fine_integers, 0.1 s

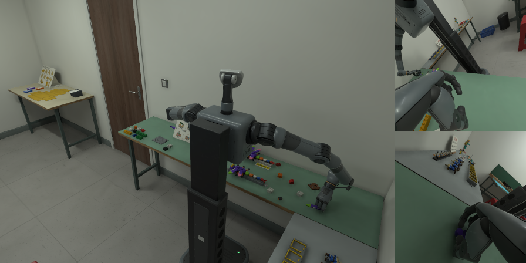R 346 -540 785, -1 0 -100, -98 21 1, 7, tips 18 30 107, 25 63 109, 6 44 75, -13 40 67. L 395 520 924, -1 -2 -100, 59 81 -2, 13, tips 17 -26 108, 26 -67 109, 6 -44 75, -13 -41 67. Base. Camera -986 -601 1889, 70 54 -46, 61 -79 0
34600,-54029,78518,19725,-24331,-41,741,1751,2953,10724,2544,6322,10867,560,4365,7455,-1312,4044,6659,39470,52036,92367,-9722,-29782,297,1347,1703,-2572,10767,2581,-6732,10946,560,-4407,7458,-1314,-4057,6660,0,0,0

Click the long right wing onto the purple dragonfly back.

34614,-53974,78547,19725,-24331,-51,426,1749,3048,10715,2544,5817,10870,560,4377,7440,-1325,4067,6655,39461,52086,92355,-9722,-29785,299,1334,1736,-2519,10819,2587,-6737,10950,560,-4389,7425,-1325,-4076,6668,3,0,-2
